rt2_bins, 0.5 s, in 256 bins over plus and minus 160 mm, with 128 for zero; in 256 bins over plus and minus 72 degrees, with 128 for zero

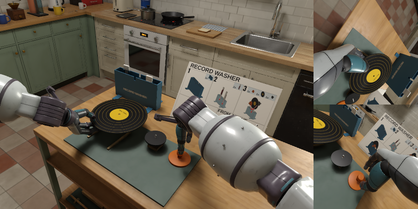R 736 54 94, 0 1 -100, 94 35 0, 50, tips 21 23 153, 30 93 155, 5 93 155. L 626 393 117, 96 -18 -21, 14 -35 93, 0, tips 35 -85 129, 30 -99 155, 6 -92 155. Base. Camera 138 -236 698, 68 48 -55, 60 -80 5

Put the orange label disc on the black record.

0 128 128 127 128 128 128 147 128 128 128 128 128 128 128 128 128 128 128 128 128 128 128 255 128 128 128 128 134 127 129 132 125 128 128 128
